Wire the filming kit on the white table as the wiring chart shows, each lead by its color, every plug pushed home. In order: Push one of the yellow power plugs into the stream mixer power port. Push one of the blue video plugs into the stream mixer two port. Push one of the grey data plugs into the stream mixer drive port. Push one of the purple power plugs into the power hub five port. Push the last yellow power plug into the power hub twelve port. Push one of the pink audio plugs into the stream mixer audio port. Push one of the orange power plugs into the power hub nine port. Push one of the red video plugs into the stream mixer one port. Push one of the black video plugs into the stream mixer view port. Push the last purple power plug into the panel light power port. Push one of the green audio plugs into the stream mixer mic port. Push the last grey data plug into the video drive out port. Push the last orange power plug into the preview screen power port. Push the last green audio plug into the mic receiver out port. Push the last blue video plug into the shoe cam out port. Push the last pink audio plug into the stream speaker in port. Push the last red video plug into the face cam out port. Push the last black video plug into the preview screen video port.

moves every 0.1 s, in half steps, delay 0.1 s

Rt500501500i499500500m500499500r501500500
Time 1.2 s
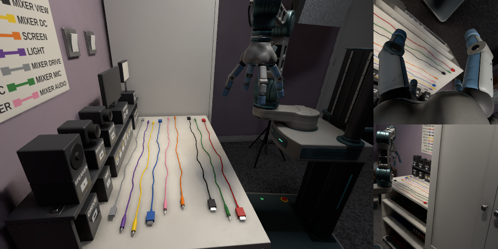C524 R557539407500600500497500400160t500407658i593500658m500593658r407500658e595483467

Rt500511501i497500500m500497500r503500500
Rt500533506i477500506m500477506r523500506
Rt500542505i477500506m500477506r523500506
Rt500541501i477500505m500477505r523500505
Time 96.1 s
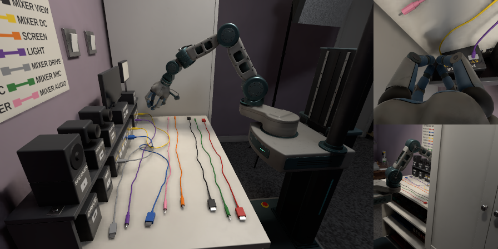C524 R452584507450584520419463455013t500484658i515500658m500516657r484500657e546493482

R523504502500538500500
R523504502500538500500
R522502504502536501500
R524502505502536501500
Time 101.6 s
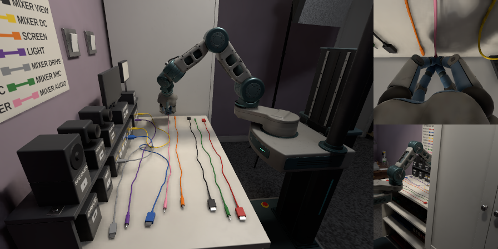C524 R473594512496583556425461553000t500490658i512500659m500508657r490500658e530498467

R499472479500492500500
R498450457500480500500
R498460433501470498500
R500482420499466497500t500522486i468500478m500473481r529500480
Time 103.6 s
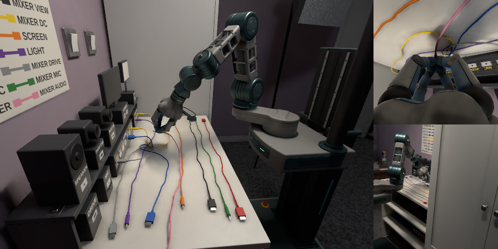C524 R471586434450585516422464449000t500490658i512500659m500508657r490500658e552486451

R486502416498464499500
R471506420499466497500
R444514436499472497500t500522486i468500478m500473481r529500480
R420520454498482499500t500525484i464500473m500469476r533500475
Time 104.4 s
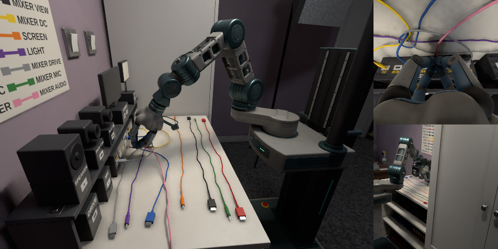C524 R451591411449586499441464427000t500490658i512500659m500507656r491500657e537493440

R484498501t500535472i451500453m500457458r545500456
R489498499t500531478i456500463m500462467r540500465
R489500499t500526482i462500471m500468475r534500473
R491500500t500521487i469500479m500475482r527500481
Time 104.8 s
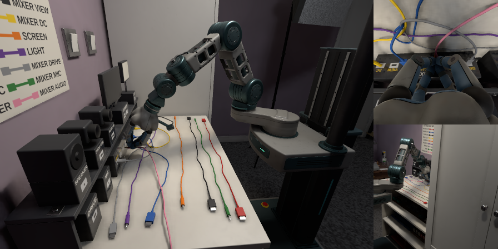C524 R448591410449586498442464427000t500490658i512500659m500507656r491500657e534495439

R490500502t500520488i471500481m500476484r526500483
R491498500r526500482
R493498501
R496498500t500523485i466500475m500471478r531500477
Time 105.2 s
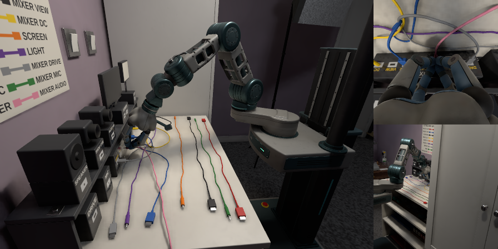C524 R446591410449586499442464427000t500490658i512500659m500508657r490500658e533496439

Rt500527482i461500470m500467473r536500472
Rt500530479i457500465m500463468r540500467
Rt500533475i454500459m500459463r543500461
R495498502t500537470i449500450m500455454r547500452
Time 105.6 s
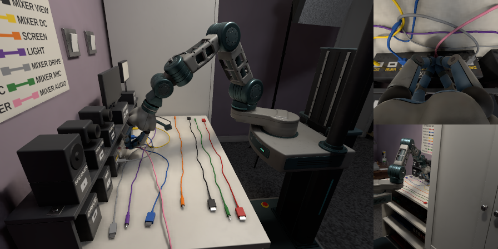C524 R446591410449586499442464427000t500490658i512500659m500507656r491500657e533496438

R491498500
R487498500r547500452
R485498499
R485498499
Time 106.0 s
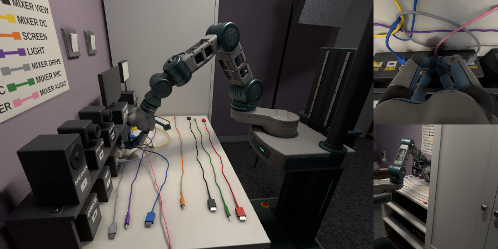C524 R445591410450586499442465427000t500490658i512500659m500507656r491500657e532496438

R483496499
R480496500
R478496499
R478496499
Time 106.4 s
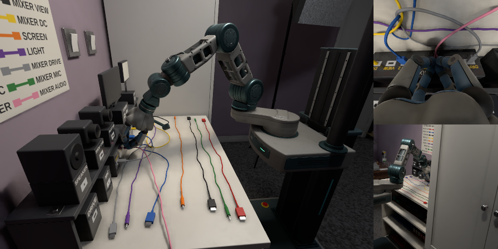C524 R444591410450587499441465427000t500490658i512500659m500506656r491500657e531497438

R480496500
R485496499
R496498500
R502500501
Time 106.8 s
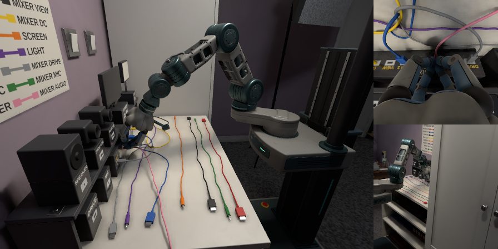C524 R444591410449586498442464426000t500490658i512500659m500506656r491500657e531497438

R504500502
hold
R502498501t500534474i452500456m500459461r544500459
Rt500537470i449500450m500456455r547500452
Rt500524483i461500469m500469475r535500473
Rt500490499i505500500m500500499r501500500
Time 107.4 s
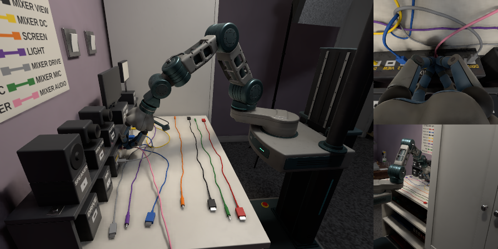C524 R444591410449586498442464427000t500490658i512500659m500506656r491500657e532496438

Rt500487498i506500500m500499500r501500500
Rt500487497i508500500m500499499r501500499
Rt500495501i502500500m500497499r502500499
Rt500503502i499500500
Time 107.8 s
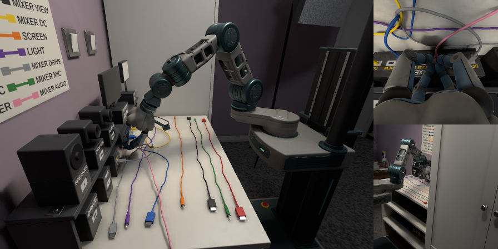C524 R444590410449586498442464427013t500478655i518500658m500509657r488500659e532496438

Rt500506502
Rt500505501
Rt500503500i499500499
hold
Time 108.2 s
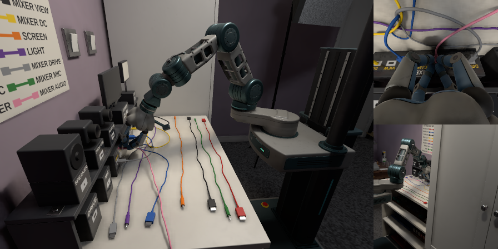C524 R444590410449586499442464427007t500483658i516500658m500509657r488500659e532496438

Ri499500499
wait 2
R500502500499496502500
R503502499499494502500
hold
R500502500500498500500
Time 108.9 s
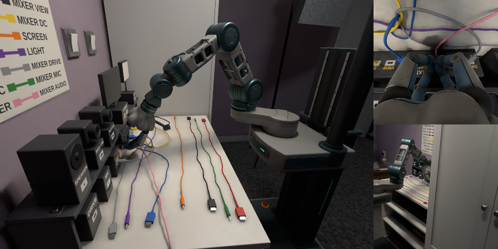C524 R445591410448585497444463426007t500484658i516500658m500509657r488500659e532496439

hold
hold
hold
Rt500506500i495500500m500496500r507500499
hold
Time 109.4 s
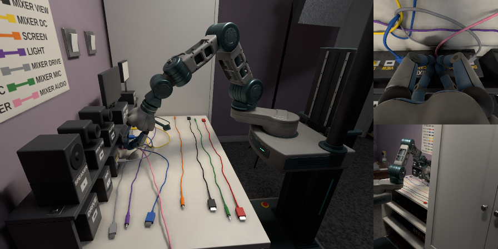C524 R445591410448585497444463426007t500484658i516500658m500509658r488500659e532496439

Rt500506500i494500500
R500500500t500506500i493500499
Rt500507499i492500498
Rt500515491i477500486m500476485r527500484
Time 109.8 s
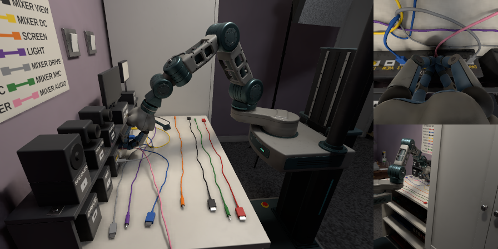C524 R445591410448585497444463426002t500489659i513500660m500510659r488500661e532496439

Rt500528479i459500467m500458466r545500464
Rt500532474i454500458m500453457r550500454
Rt500528479i459500466m500460466r544500463
Ri458500465m500460465r545500462
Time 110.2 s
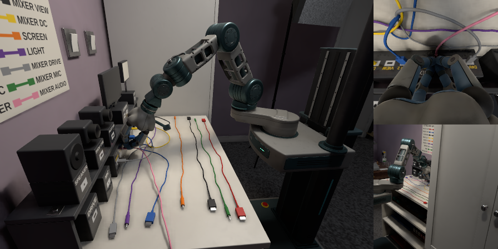C524 R445591410448585497444463426000t500490658i512500659m500506658r490500660e532496439

Rt500529479i457500464m500459464r545500461
Ri457500463m500458463r546500460
Rt500530478i456500462m500458462r547500459
Rt500531477i455500460m500457460r548500457
Rt500531476i454500459m500456459r548500456
Rt500497497i501500500
Rt500487498i501500500
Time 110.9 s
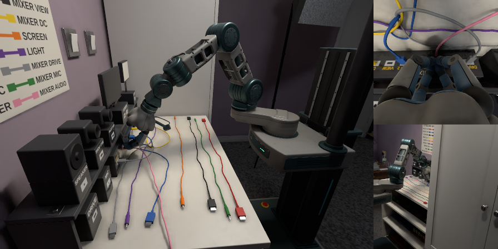C524 R445591410448585497444463426000t500490658i512500659m500506658r490500660e532496439

Rt500487497i501500500
Rt500492501i500500499m500457460
Rt500502502i500500498
Rt500506502i500500498
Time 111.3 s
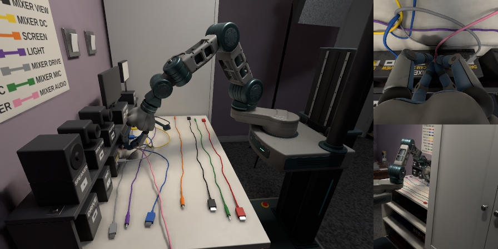C524 R445591410448585497444463426009t500478656i515500660m500506658r490500660e532496439

hold
Rt500503500i500500499
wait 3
R500502500
hold
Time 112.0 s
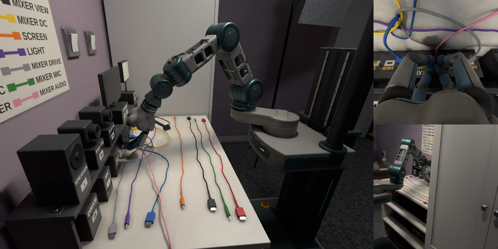C524 R445591410448585497444463426003t500484657i517500658m500506658r490500660e532496439

hold
Ri499500499
Ri498500498
Ri498500499
Rt500504500i495500500m500501500r504500497
Rr503500498
Rt500505500i494500499
Rt500505500i493500499
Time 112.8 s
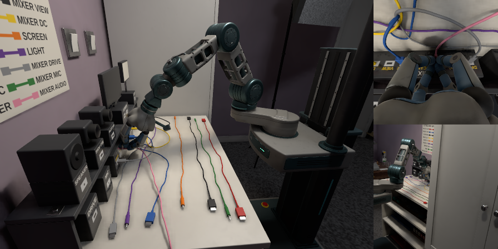C524 R445591410448585497444463426003t500486657i515500658m500508659r488500660e532496439

Rt500505500i493500499
Rt500506500i492500499
Rt500508496i487500493m500488493r516500492
Rt500521486i467500477m500468477r536500475
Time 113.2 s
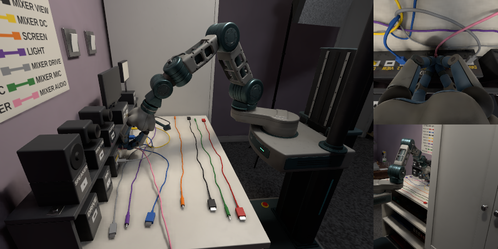C524 R445591410448585497444463426001t500489659i513500660m500509659r488500660e532496439

Rt500532474i453500457m500454457r550500454
Rt500535470i450500450m500451450r553500446
hold
Rt500533473i452500453m500455455r550500450
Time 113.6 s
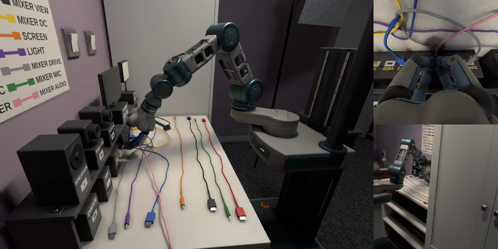C524 R445591410448585497444463426000t500490658i512500659m500506657r490500659e532496439

Rm500455454
Rt500535471i450500449m500453451r552500446
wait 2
R503500499
R506500501
R511500501t500533473i452500453m500455455r550500450
R515500501m500455454
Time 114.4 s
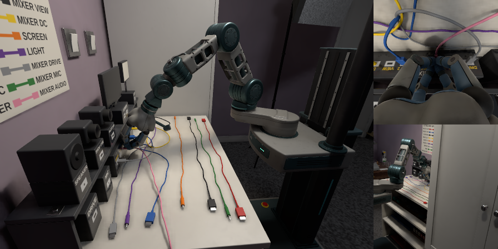C524 R445591410448585497444463426000t500490658i512500659m500506657r490500659e533496439

R519500502t500535471i450500449m500453451r552500446
R522500501
R520500500
R515500501
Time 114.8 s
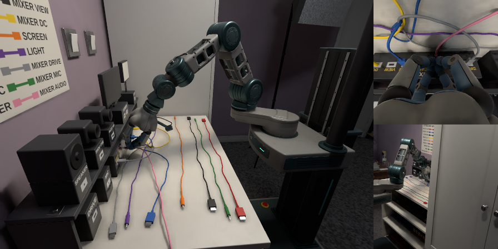C524 R447591410448585497444463426000t500490658i512500659m500506657r490500659e534495440

R517500501t500531476i455500458m500457460r548500455e512500508
R521500503t500526481i460500467m500463469r542500465
Rt500521486i467500475m500469477r536500473
R504500500t500518489i472500481m500474482r531500479
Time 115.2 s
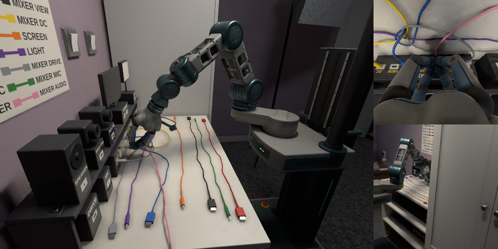C524 R451591411448585497444463426000t500490658i512500659m500506657r490500660e537495441

hold
hold
hold
R524480511500508500500
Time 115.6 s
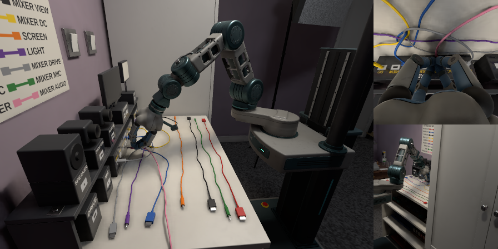C524 R452591411448585497444463426000t500490658i512500659m500506657r490500660e537494441

R547462522500516500500
R558454527500520500500t500520487i469500478m500471479r534500476
R555456528501522498500t500523484i465500473m500467474r539500470
R553458534501524498500t500526482i460500468m500462469r543500465
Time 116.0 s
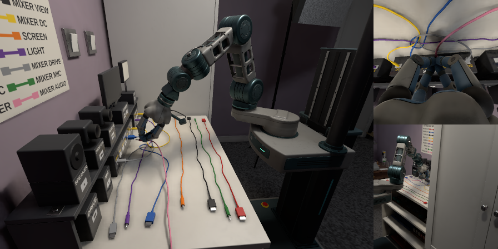C524 R461584415448585502436463432000t500490658i512500659m500506657r490500660e544490444

R549460541501528498500t500529478i457500462m500459463r546500459
R534468554501532498500t500532475i453500457m500456457r550500453
R519478562501536498500t500535471i450500450m500453451r552500446
R512482568501538498500
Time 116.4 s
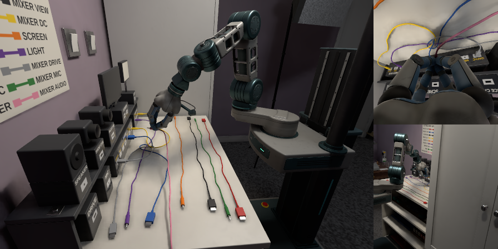C524 R470576425450585513424463447000t500490657i512500659m500505657r490500660e553486449

R511482570503538499500
R511482570502538501500
R511482570500538500500
R511482570501538498500t500533474i452500454m500455455r550500450
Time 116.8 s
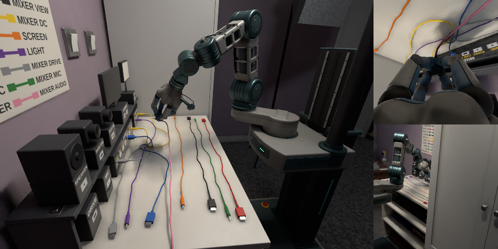C524 R472572440455585526412463470000t500490657i512500659m500505657r490500660e556485452

R510482569503536499500t500529479i457500463m500460464r545500460
R508484568502534501500t500524484i463500472m500467473r539500469
R507488570500532500500t500520488i469500479m500472480r534500476
R502494565500524500500t500518489i472500481m500475482r531500479
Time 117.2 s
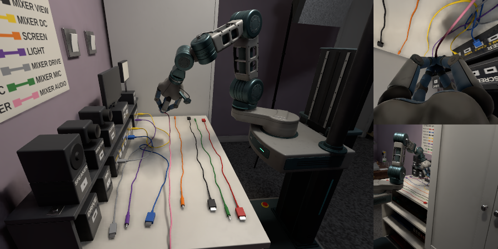C524 R475569455464586537407463494000t500490658i512500659m500506657r490500660e556485454

R499500559500516500500
R498504556502512501500
R498504556502512501500
R495504557500512500500
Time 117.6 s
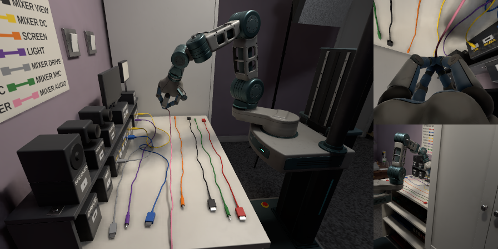C524 R475569468469585541407463505000t500490658i512500659m500506657r490500660e555485457

R495504557500512500500
R496504560502512501500t500520487i469500478m500471479r534500475
R496504565502512501500t500523484i464500473m500467474r539500470e490506522
R496506556500510500500t500518488i471500480m500473481r532500477
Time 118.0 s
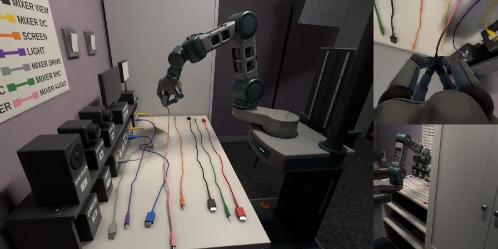C524 R474570480472585544408463514000t500490658i512500659m500506657r490500660e554485460

R499506555500512500500t500518489i471500481m500474482r531500479
R496504556500512500500
R495504557500512500500r532500478
R497504558500510500500
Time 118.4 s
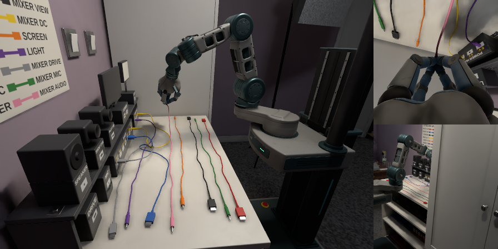C524 R473571492477586546409464522000t500489657i512500659m500506657r490500660e551487464

R498504552502510501500
R498502532
R499500511
hold
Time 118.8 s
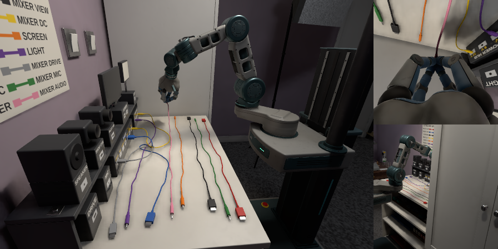C524 R473572501479585548411463527000t500489657i512500659m500506657r490500660e549488466

hold
hold
R499526513502514501500
R498552523504528502500
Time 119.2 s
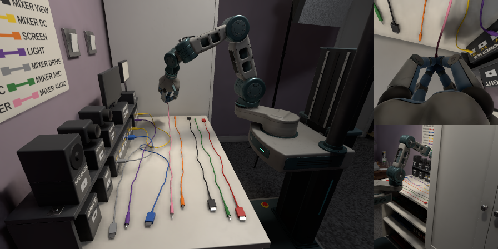C524 R473572502479585548411463527000t500489657i512500659m500506657r490500660e549488466

R495566529504534502500
R498564528504532502500t500522486i467500476m500469477r537500473
R500564524504528502500t500525483i462500470m500465471r541500467
R499564517504520502500t500528480i458500465m500461466r545500462
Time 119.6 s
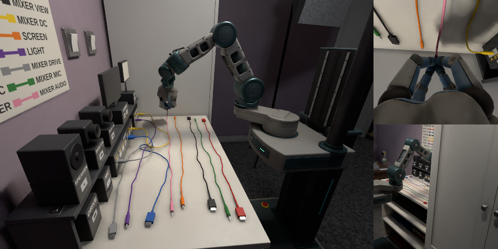C524 R473585508491584554420461547000t500490657i512500659m500506657r490500660e537493465

R500558509502510501500t500531476i454500459m500458460r548500455
R501550503t500534473i451500453m500455454r551500449
R502536501500500500500t500535472i450500450m500454452r552500446
R501526498t500531476i454500458m500458460r548500455
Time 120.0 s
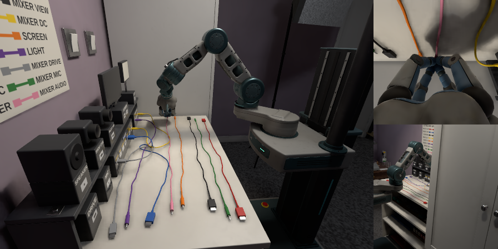C524 R473597510495583556424461552000t500490657i512500659m500505656r490500660e529499465

R500516500t500526481i460500467m500464469r543500464
R500514500t500521486i466500476m500470478r536500473
Rt500518490i472500481m500475483r531500479
hold
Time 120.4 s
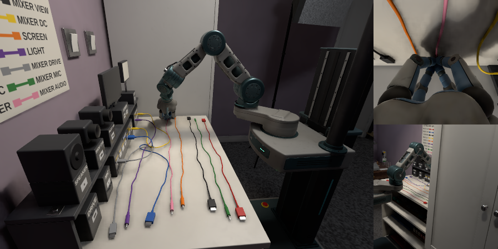C524 R473601510495583556424461552000t500490657i512500659m500505657r490500660e527501465

Rt500520488i469500479m500472480r534500476
Rt500518489i471500481m500474482r532500478
hold
Rt500489500i504500500m500509501r491500501
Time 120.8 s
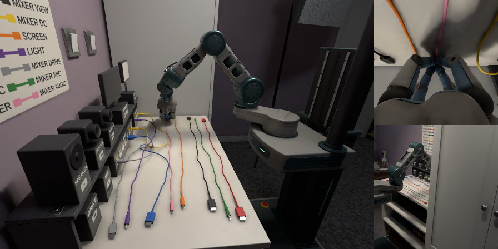C524 R473601509495583556424461551000t500490658i512500659m500506657r489500660e527501465

Rt500487498i506500500
Rt500487497m500509501r493500500
Rt500496500i502500500m500506500r499500498
Rt500504502i499500500r502500497
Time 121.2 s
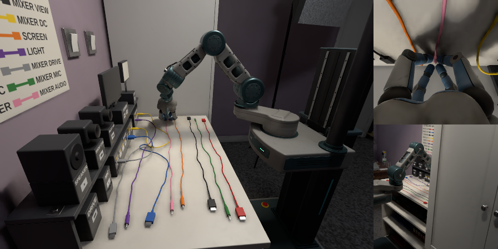C524 R473601509495583556424461551017t500477655i517500659m500514658r482500660e527501465

Rt500506503
Rt500505501i499500499
hold
hold
